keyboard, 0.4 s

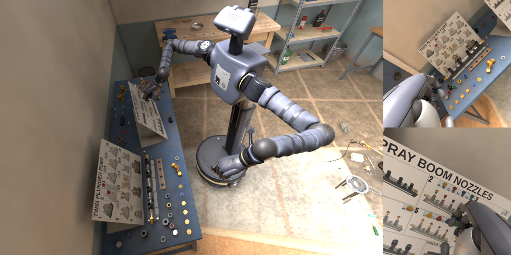R -306 863 950, -1 99 -12, -99 -3 -10, 18, tips 16 24 106, 17 70 107, 6 44 74, -10 40 66, -22 39 60. L 114 707 336, 0 100 0, 100 0 2, 23, tips 17 -21 106, 16 -73 108, 6 -44 74, -10 -40 66, -21 -39 60. Base. Camera 1860, -3 77 63, 100 4 0

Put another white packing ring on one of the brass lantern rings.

R> d48 f23 s96 q7
